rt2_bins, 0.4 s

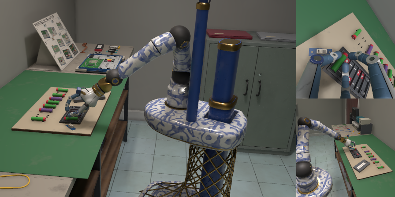R 381 502 59, 64 40 -65, 63 -76 15, 24, tips 0 -20 147, 14 8 144, -20 11 147. Base. Camera -529 1634 712, 40 -84 -37, -89 -45 5

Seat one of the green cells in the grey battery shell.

0 127 135 119 128 128 128 207 128 127 128 130 129 129 128 128 128 128 128 128
